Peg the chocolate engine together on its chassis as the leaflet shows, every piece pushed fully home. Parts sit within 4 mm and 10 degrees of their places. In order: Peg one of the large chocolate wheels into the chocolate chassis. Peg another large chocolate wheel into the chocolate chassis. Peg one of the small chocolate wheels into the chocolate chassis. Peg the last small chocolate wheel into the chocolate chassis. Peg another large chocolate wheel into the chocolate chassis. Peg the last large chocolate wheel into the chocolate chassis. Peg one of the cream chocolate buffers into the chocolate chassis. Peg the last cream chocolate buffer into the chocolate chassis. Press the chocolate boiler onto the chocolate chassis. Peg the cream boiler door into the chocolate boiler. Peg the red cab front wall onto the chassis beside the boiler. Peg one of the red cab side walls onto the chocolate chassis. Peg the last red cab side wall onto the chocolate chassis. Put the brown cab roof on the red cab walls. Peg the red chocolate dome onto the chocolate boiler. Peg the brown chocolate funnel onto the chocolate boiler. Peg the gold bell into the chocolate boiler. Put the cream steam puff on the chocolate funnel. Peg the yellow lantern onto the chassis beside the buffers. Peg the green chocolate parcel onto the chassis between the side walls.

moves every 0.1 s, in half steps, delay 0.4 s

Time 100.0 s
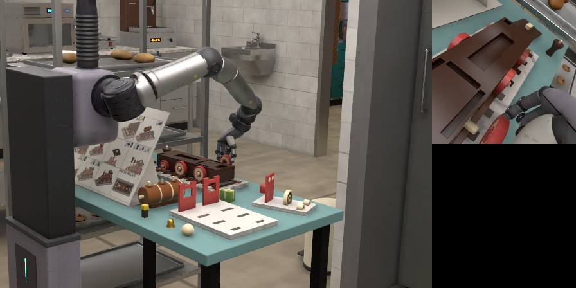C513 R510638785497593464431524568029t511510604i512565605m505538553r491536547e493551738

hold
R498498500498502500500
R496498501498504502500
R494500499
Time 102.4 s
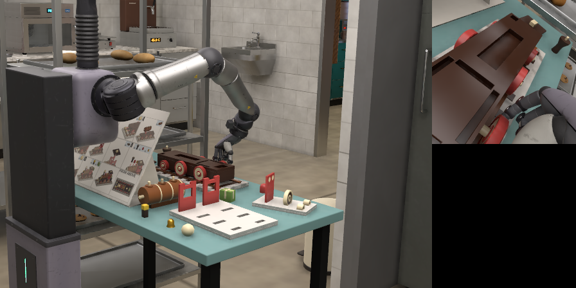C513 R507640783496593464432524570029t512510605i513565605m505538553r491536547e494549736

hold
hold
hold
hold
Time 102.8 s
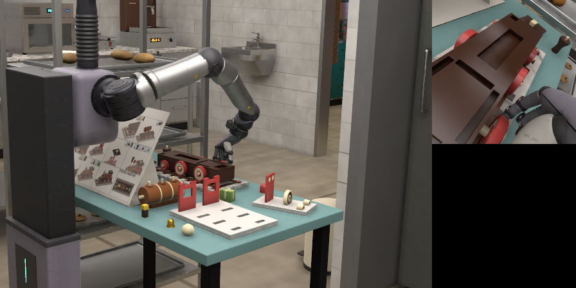C513 R507640783496593464432524570029t512510605i513565605m505538553r491536547e494549736

R493498497
R490496492
R485496487
R483498485
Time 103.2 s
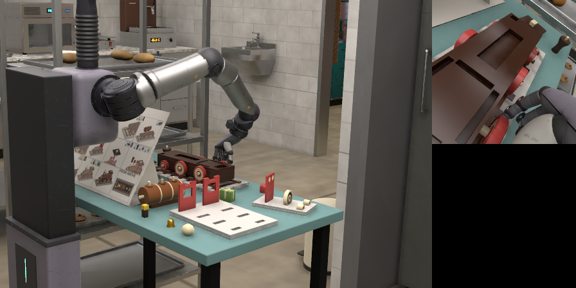C513 R507640783496593464432524570029t512510605i513565605m505538553r491536547e493549736

R485498489
Rt501509499i501491499
Rt501503500i500497500
R495498497t501499500i500501500
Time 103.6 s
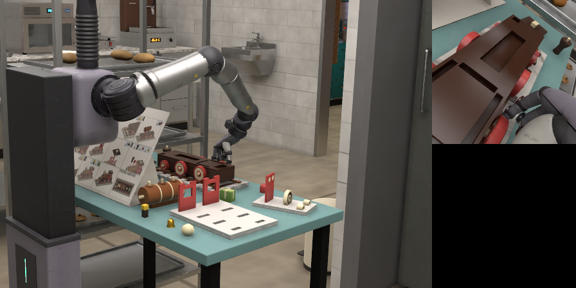C513 R506640781496593464432524570029t512510605i513565605m505538553r491536547e493548735

Rt501499500i500502500
Ri501500500
R498498500t501499500i500501500
R500500502t501493500i500508500m500500501r500499501
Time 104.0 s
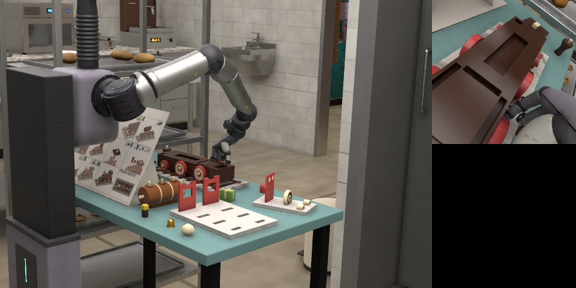C513 R505640781496593464432524570031t511509604i512566606m505538553r491536547e493547735

Rt502492500i500509500m500499504r500499504
R498498502i500506500m500498506r501498505
Rt501498500i500501500m500499506r501499505
Rm500500505r500500504
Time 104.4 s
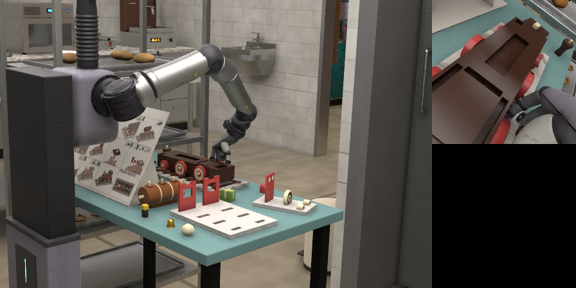C513 R505640781496593464432524570035t512507604i512570606m505538553r491536547e493547735

Rt500501500r500500503
Rm500500502
R498496500t500501500
R498484502
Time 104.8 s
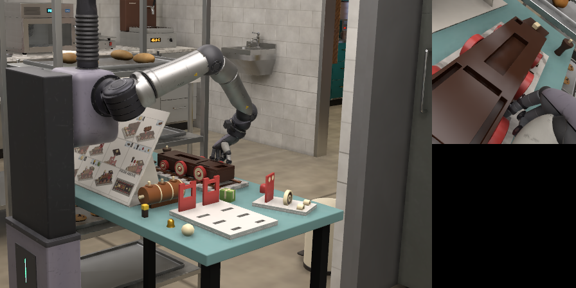C513 R505640781496593464432524570042t513501604i513575606m505536560r492534553e493547735

R497468505t500504500i500498500
R498444509t500512500i500490500
R498424511t500512500i500490500
R498408509t500510500i500490500
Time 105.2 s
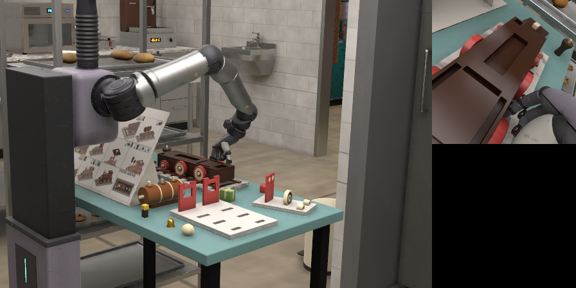C513 R505639781496593464432524570041t512502604i513575606m505536562r492534555e493547735

R497404507t500501500i500498500
R496428503t501505500i501493499m500500499r500500499
R496458501t500502500i500498500m500500501r500500501
R498482500t500500499i500498500m500500501r500500501
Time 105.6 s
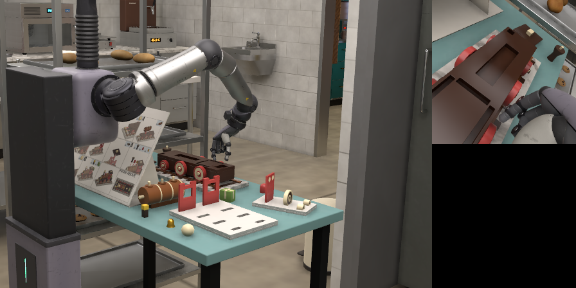C513 R505629782496593464432524570024t512513604i513565606m505536562r492534555e491541733

Rt500504499i500495499m500500499r500501500
Rt500501500i500500499m500501500r499500500
Ri500501500r500499500
Rm500500501r500499500 B499500500
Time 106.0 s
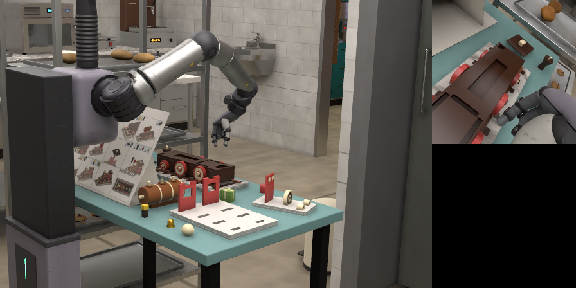C513 R505620783496593464432524570020t513516604i513561606m505536562r492534555e489537732

B491499500
B478498500
B471497499
B475497499
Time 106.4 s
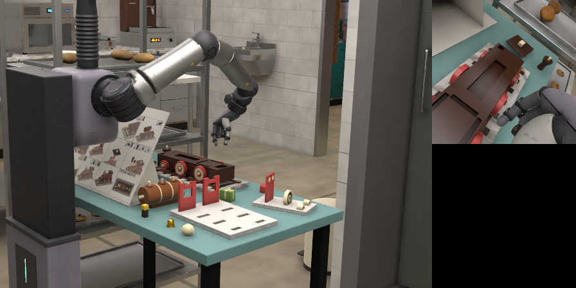C513 R505620783496593464432524570019t513517604i513561605m505537562r491533555e489537732

hold
hold
hold
hold
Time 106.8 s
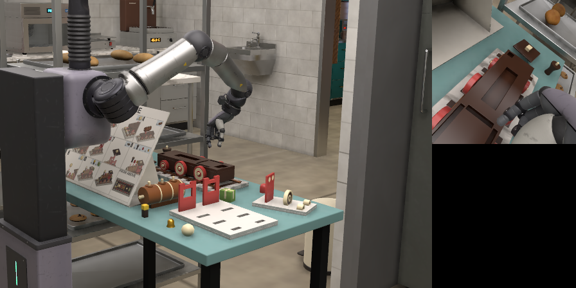C513 R497619774496593464432524570019t513517604i513561605m505537563r491533555e482536724

hold
hold
hold
hold
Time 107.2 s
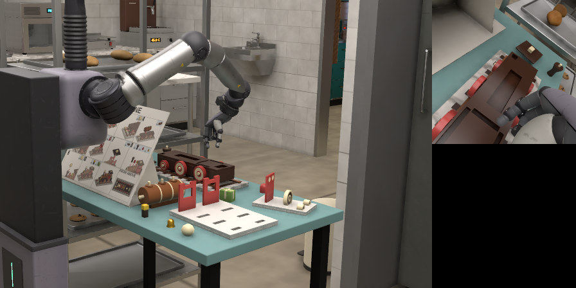C513 R499620776495593464432524570019t513517604i513561605m505537563r491533555e482537724

hold
hold
R496498499
hold
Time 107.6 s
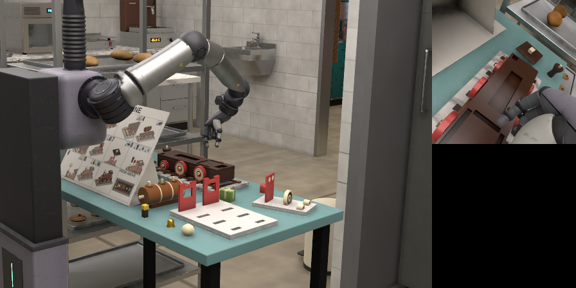C513 R498620775496593464432524570019t513517604i513561605m505537563r491533555e482537724

hold
R503498495500502500500
R528496468502510500500
R558494435506520499500
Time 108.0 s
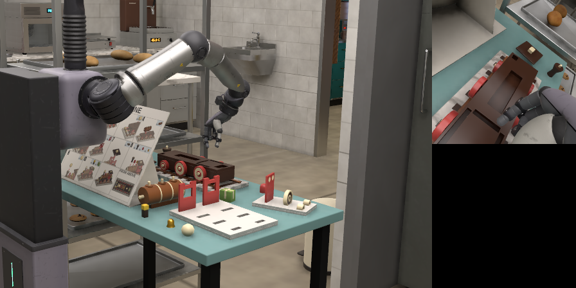C513 R498620775496593464432524570019t513517604i513561605m505537563r491533555e482537724

R586492405510534498500
R603494385513544495500
R611496375515554495500
R612498371517560492500
R612498371518566490500
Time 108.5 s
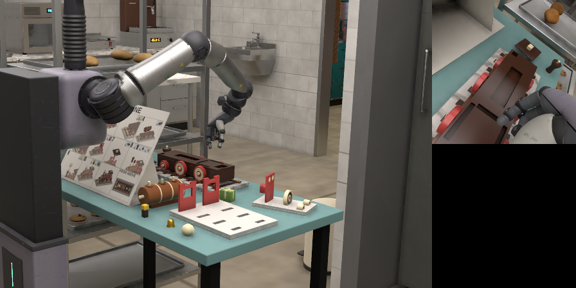C513 R506619767493594467439522576019t513517604i513561605m505537563r491533555e485536716

R612498371518570488500
R610498371516572487500
R610500371515572485500e495512407
R610504371513570483500
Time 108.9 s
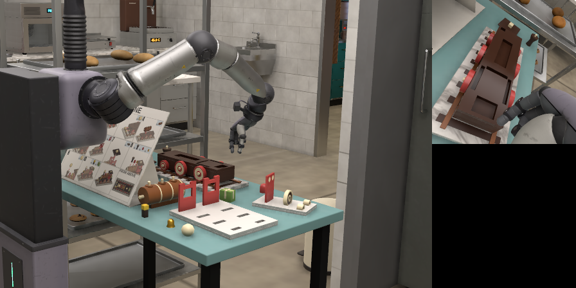C513 R522619750488597477463517591019t513517604i513561605m505537563r491533555e489536697

R611510373511568483500
R607530378509562484500
R599552388507556484500
R576572411503546485500
